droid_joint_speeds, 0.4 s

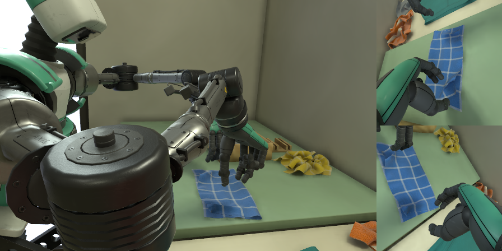R joints 101 60 -77 123 77 -73 34, 495 -133 106, -10 -5 -99, 86 50 -11, 40, tips 15 19 124, 23 74 125, 7 74 125, -10 40 66, -21 39 59. L joints 99 55 -80 113 91 -67 -6, 495 104 73, -6 12 -99, -44 89 14, 41, tips 15 -19 124, 24 -75 125, 6 -75 125, -10 -40 66, -21 -40 59. Torso joints 139. Base. Camera 261 -689 377, 22 94 -26, 98 -21 4

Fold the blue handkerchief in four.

[0.00, 0.00, 0.00, 0.00, 0.00, 0.00, 0.00, 0.58, 0.000, 0.000, 0.000, 0.000, 0.000, 0.000, 0.000, 0.000, 0.000, 0.000, 0.000, 0.000, 0.000, 0.000, 0.000, -0.24, -0.06, 0.04, -0.15, 0.20, 0.24, -0.66, 0.57, 0.000, 0.000, 0.000, 0.000, 0.000, 0.000, 0.000, 0.000, 0.000, 0.000, 0.000, 0.000, 0.000, 0.000, 0.000, 0.000, 0.000, 0.000, 0.000]
